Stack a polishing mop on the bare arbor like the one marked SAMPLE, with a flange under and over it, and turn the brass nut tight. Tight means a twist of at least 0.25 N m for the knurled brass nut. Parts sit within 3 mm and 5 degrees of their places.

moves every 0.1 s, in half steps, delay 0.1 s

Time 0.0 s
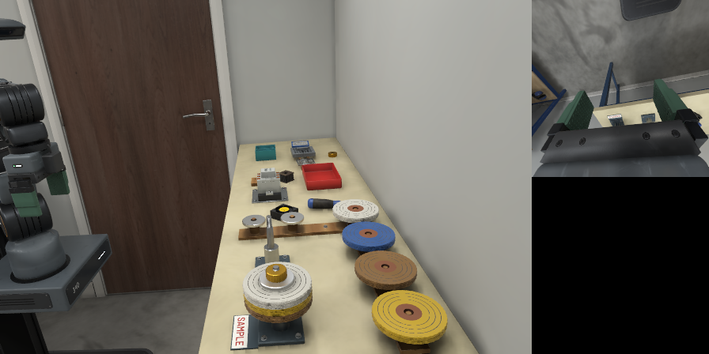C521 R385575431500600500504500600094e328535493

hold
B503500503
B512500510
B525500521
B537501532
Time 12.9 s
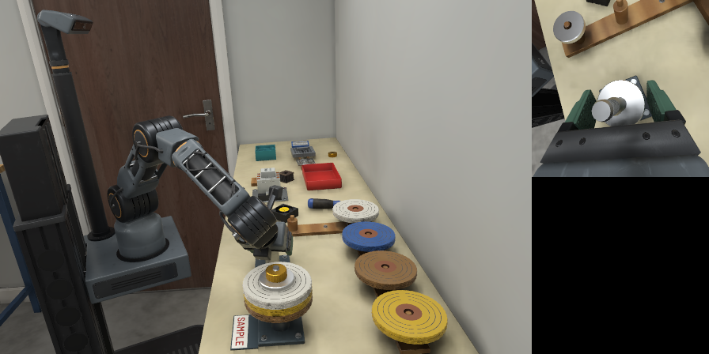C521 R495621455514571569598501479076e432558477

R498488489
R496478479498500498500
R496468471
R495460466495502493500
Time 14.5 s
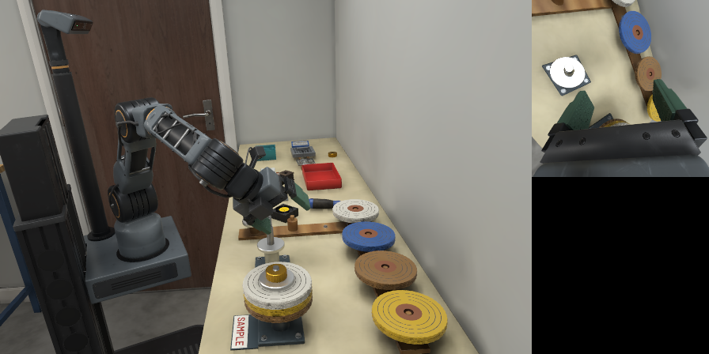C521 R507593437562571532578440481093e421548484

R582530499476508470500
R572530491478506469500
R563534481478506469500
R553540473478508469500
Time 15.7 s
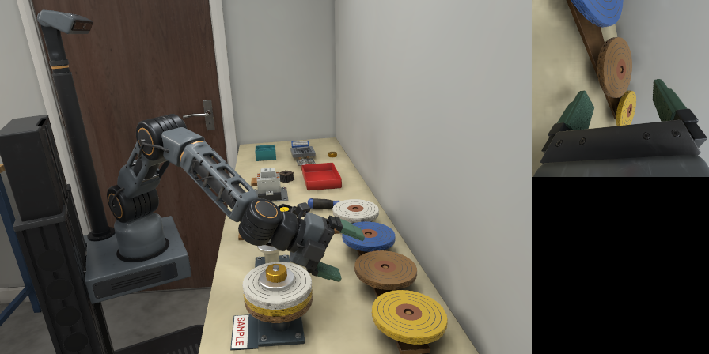C521 R536613428590544502544410501093e434558480

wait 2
R504502501
R512504503
R520506502
R526508502500498498500
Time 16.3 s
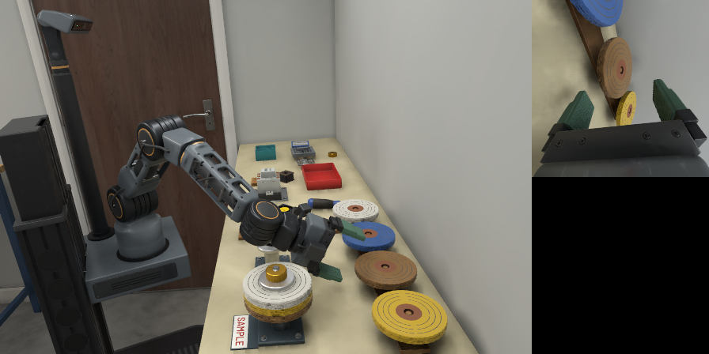C521 R537613428590544501544410501093e434559480

R528512502
R526512502
R522510501
R518508500500500500492
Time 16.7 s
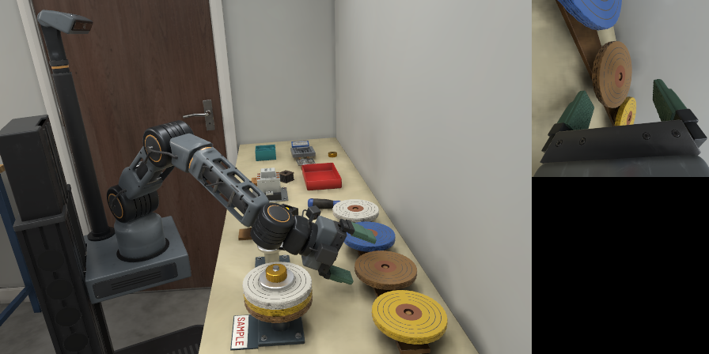C521 R542615429590543502543410501093e438562478

R514508501
R510502500
hold
R500500500500500500492
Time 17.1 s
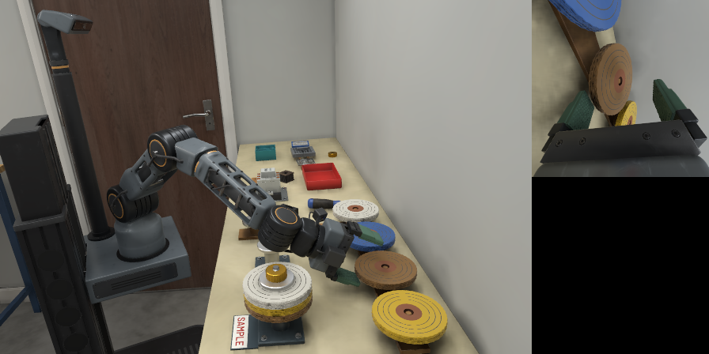C521 R546616429590543502543410501089e440565478

R500500500500500500492
R500500500500500500492
R500500500500500500492
R500500500500500500492
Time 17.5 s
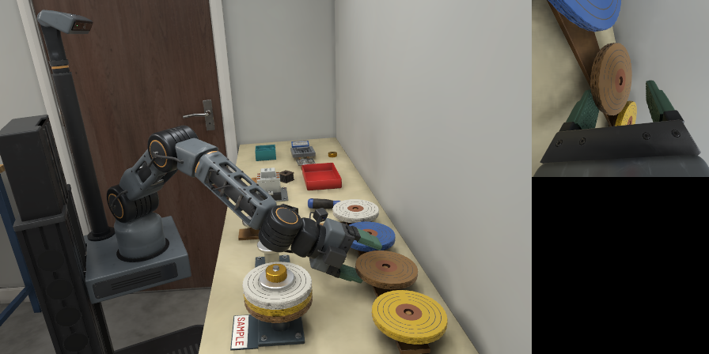C521 R546617428590543503543410501073e440565478

R500500500500500500492
R500500500500500500492
R500500500500500500492
R500500500500500500492
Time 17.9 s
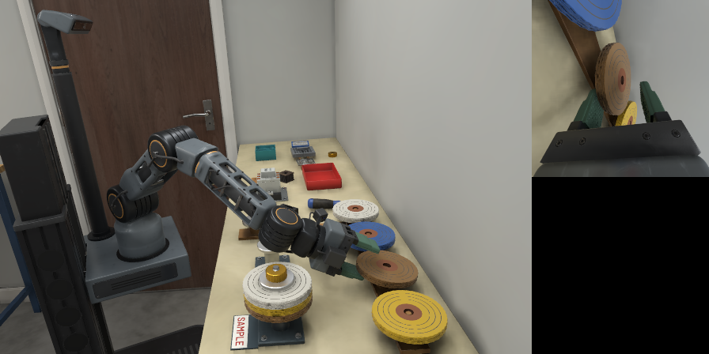C521 R546617428590544503544410501057e440565478

R500500500500500500492
R500500500500500500492
R502500500500500500492
R500500500500500500492
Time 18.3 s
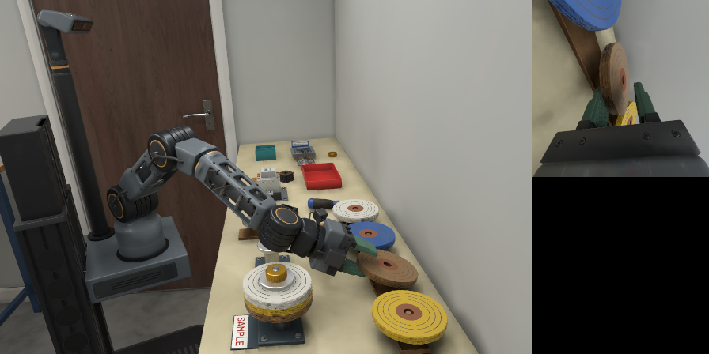C521 R546617428590543503543410501041e440565478

R500500500500500500492
R500500500500500500492
R500500500500500500492
R500500500500500500492
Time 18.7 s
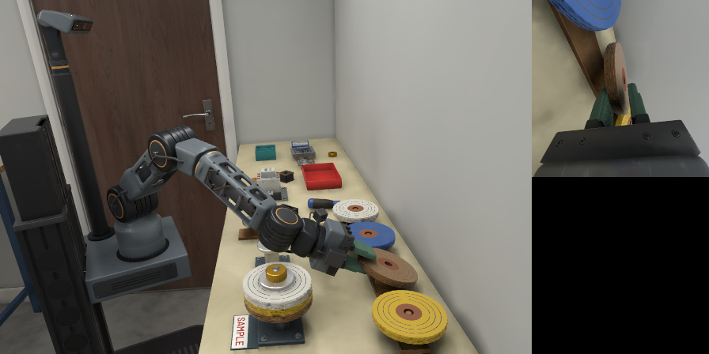C521 R546617428590544503544410501025e440565478

R500498500500500500492
R500500500500500500492
hold
hold
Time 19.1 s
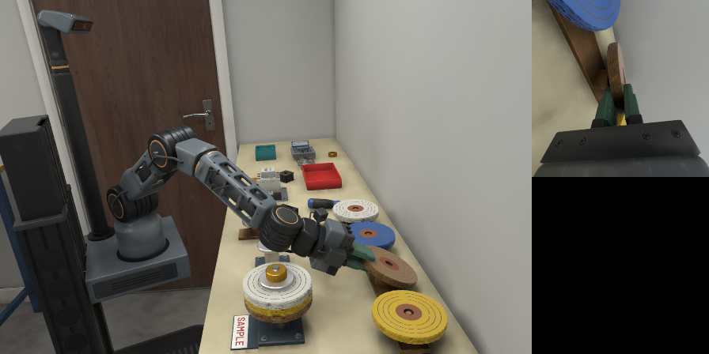C521 R546616428590543503543410501014e440565478

R500502500500500500494
hold
hold
R500494500
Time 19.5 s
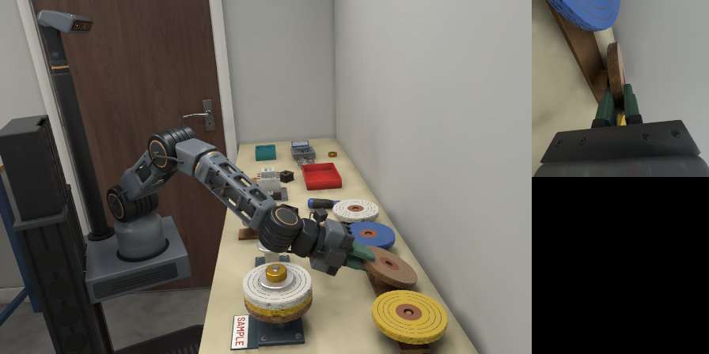C521 R546616428590543503543410501014e440565478

R498484502
R491466502
R481452504500498498500
R463440508501496496500
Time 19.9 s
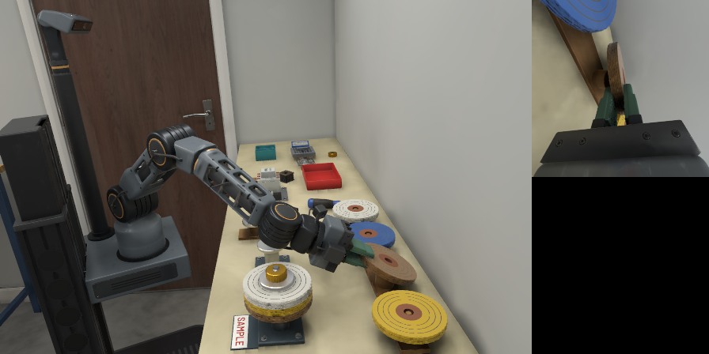C521 R545613429590543502543410501014e439564479

R446436513499494494500
R430434520500494492500
R423440524500492490500
R418446529501490488500
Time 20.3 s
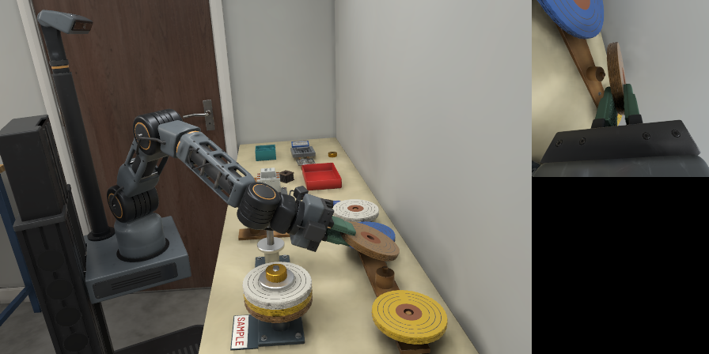C521 R534600431592540505539408502014e430554483

R417452533501490486500
R414462539500490482500
R411470542501490478500
R409482540501492476500
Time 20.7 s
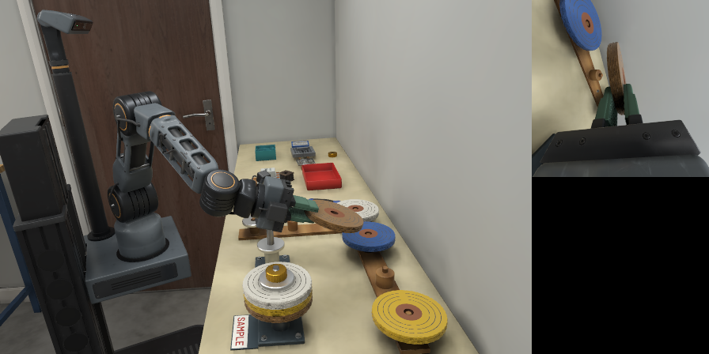C521 R517590438595530512529405504014e417544490

R409492540502494474500
R412508536504498474500
R417520533505502477500
R428528529504504480500
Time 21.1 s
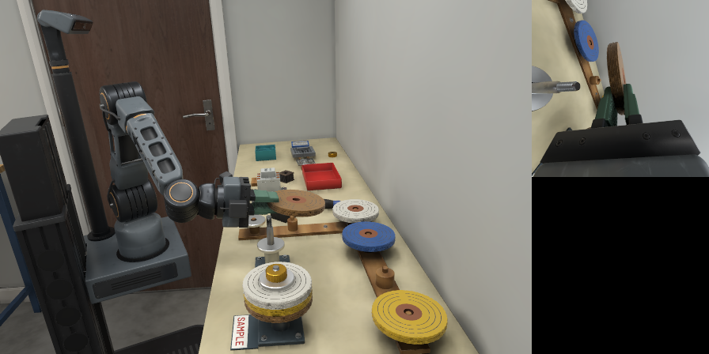C521 R498589446598512515511401504014e407539497

R442530524503506484500
R462524514504506491500
R480518506503504495500
hold
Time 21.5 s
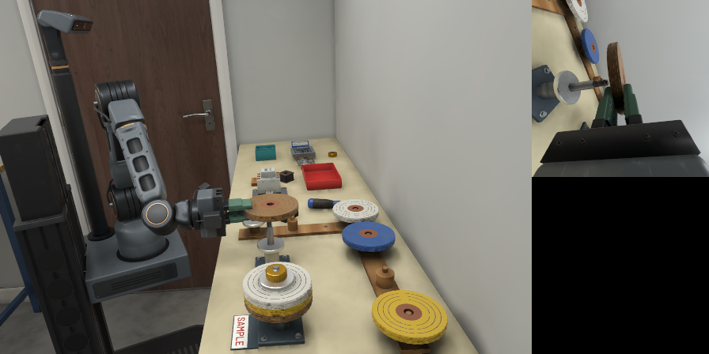C521 R485594451599500512500400501014e404537499

R498504500
hold
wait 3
R500502502
R502508502
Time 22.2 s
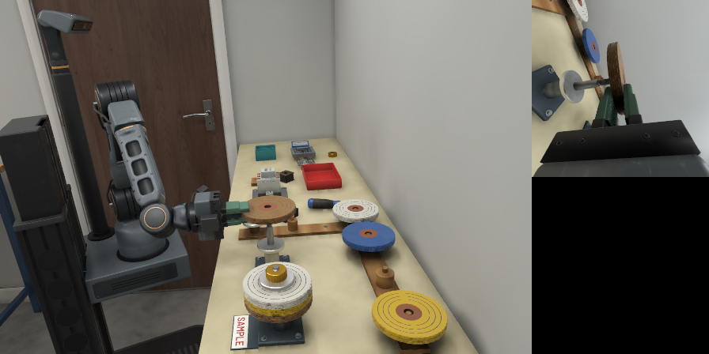C521 R484595451599499511499400500014e404538499

R502512500
R502518500
R500522500
R500528500
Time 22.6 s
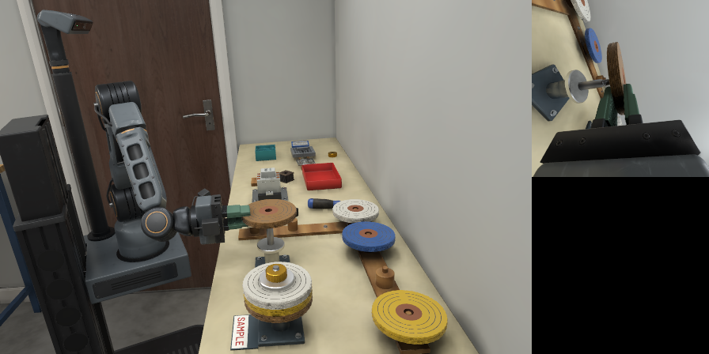C521 R484599452599499511499400500014e405538497

R500530498
R500532500
R500534500
R500538500
